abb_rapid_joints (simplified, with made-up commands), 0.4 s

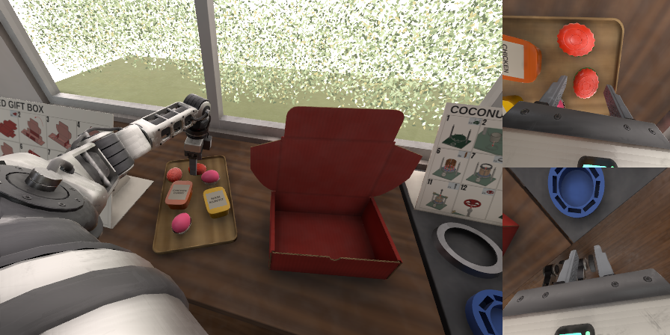R joints 102 64 -111 129 -102 74 -114, 372 -236 148, 18 0 -98, 0 -100 0, 31. L joints 36 58 -28 59 -127 91 -64, 416 582 35, -10 14 -99, 77 63 1, 70. Torso joints 372. Base. Head 42 40. Camera 103 56 514, 57 51 -65, 66 -75 0
T_ROB_R: MoveAbsJ [102.3,64.2,-111.3,129.1,-101.6,74.4,-113.6], v10, fine, tool0;
T_ROB_R: g_MoveTo 30.7;
T_ROB_L: MoveAbsJ [36.4,58.3,-28.0,58.8,-126.8,91.2,-63.8], v10, fine, tool0;
T_ROB_L: g_MoveTo 69.8;
Set_torso [372.2];
Set_base [0.0,0.0,0.0];
Set_head [41.5,40.4];

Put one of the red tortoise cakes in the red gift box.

T_ROB_L: MoveAbsJ [35.8,57.4,-28.5,57.0,-127.1,89.2,-64.3], v40, fine, tool0;
